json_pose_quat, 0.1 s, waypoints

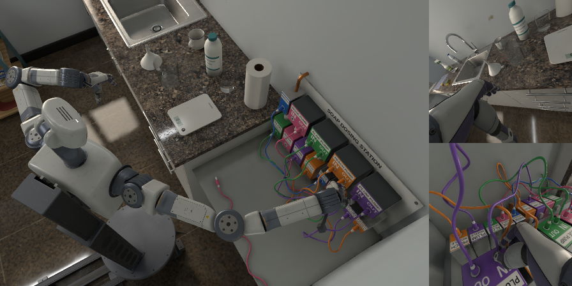R 415 -899 228, 44 -78 -44, 39 61 -68, 0, tips 17 37 125, 17 55 126, 6 45 63, -10 42 56, -22 42 51. L 401 198 272, 0 0 -100, -100 0 0, 96, tips 15 12 123, 21 -106 124, 4 -106 125, -13 -107 122, -28 -104 102. Base. Camera -153 -688 1375, 42 26 -87, 46 -88 -4
{"right": {"position": [0.415, -0.899, 0.228], "rotation": [0.301, 0.078, 0.846, -0.432], "gripper": 0.000, "thumb": [0.017, 0.037, 0.125], "index": [0.017, 0.055, 0.126], "middle": [0.006, 0.045, 0.063], "ring": [-0.010, 0.042, 0.056], "little": [-0.022, 0.042, 0.051]}, "left": {"position": [0.401, 0.198, 0.272], "rotation": [0.000, 0.707, -0.707, 0.000], "gripper": 0.096, "thumb": [0.015, 0.012, 0.123], "index": [0.021, -0.106, 0.124], "middle": [0.004, -0.106, 0.125], "ring": [-0.013, -0.107, 0.122], "little": [-0.028, -0.104, 0.102]}, "base": [0.000, 0.000, 0.000]}

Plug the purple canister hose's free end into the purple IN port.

{"right": {"position": [0.413, -0.897, 0.226], "rotation": [0.302, 0.083, 0.846, -0.431], "thumb": [0.017, 0.056, 0.118], "index": [0.020, 0.036, 0.118], "ring": [-0.010, 0.043, 0.056], "little": [-0.021, 0.041, 0.052]}, "left": {"position": [0.402, 0.198, 0.272]}}
